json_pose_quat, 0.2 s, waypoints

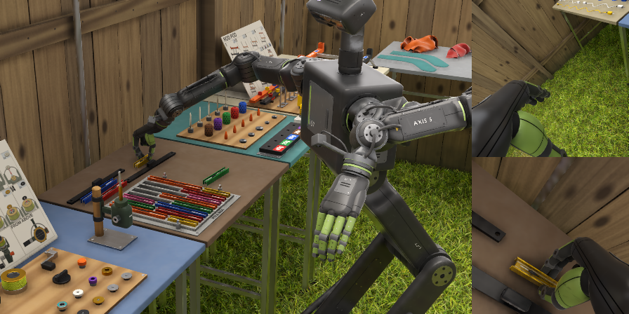R 491 -564 821, 0 0 -100, 74 -67 0, 15, tips 15 30 125, 24 60 126, 7 60 126, -10 40 66, -21 39 60. L 290 528 1059, 1 0 -100, -76 -65 0, 96, tips 15 12 123, 21 -106 124, 4 -106 125, -13 -107 122, -28 -104 102. Base. Camera 834 1650 1753, -27 -88 -39, -96 28 1
{"right": {"position": [0.491, -0.564, 0.821], "rotation": [0.001, -0.914, -0.405, 0.001], "gripper": 0.015, "thumb": [0.015, 0.030, 0.125], "index": [0.024, 0.060, 0.126], "middle": [0.007, 0.060, 0.126], "ring": [-0.010, 0.040, 0.066], "little": [-0.021, 0.039, 0.060]}, "left": {"position": [0.290, 0.528, 1.059], "rotation": [0.001, -0.909, 0.417, -0.002], "gripper": 0.096, "thumb": [0.015, 0.012, 0.123], "index": [0.021, -0.106, 0.124], "middle": [0.004, -0.106, 0.125], "ring": [-0.013, -0.107, 0.122], "little": [-0.028, -0.104, 0.102]}, "base": [0.000, 0.000, 0.000]}

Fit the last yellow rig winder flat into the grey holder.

{"right": {"rotation": [0.000, -0.915, -0.404, 0.001], "gripper": 0.000, "thumb": [0.016, 0.044, 0.121], "index": [0.023, 0.054, 0.124], "middle": [0.006, 0.056, 0.124], "ring": [-0.010, 0.040, 0.063], "little": [-0.021, 0.039, 0.058]}}
